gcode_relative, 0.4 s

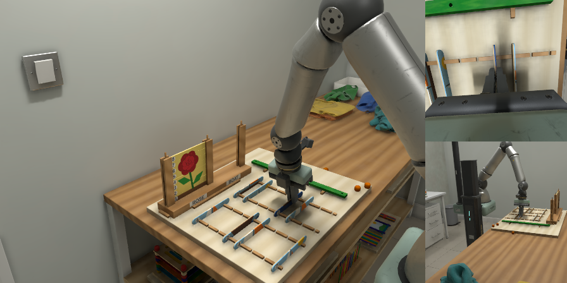R -91 -405 40, -28 0 -96, -2 100 0, 3. Base. Camera 667 26 593, -65 -64 -40, -70 72 -2

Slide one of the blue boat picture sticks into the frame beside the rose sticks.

G91 G1 X0.5 Y-24.5 Z72.2 A0.0 B0.0 C0.0 S0.0
